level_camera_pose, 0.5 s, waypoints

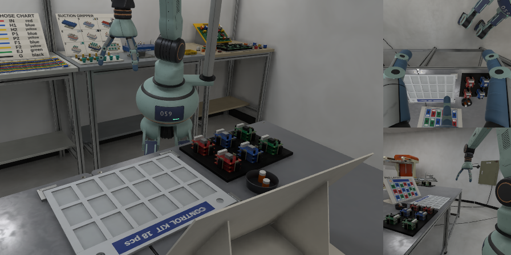R -228 245 1105, 0 100 0, 99 0 13, 142, tips 0 -82 147, 71 41 147, -71 41 147. Base. Camera 528, 2 40 91, 100 -5 0
R443561526500600500599500513142t500500500i500500500m500500500 B500500500

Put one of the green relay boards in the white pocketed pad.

B573426587
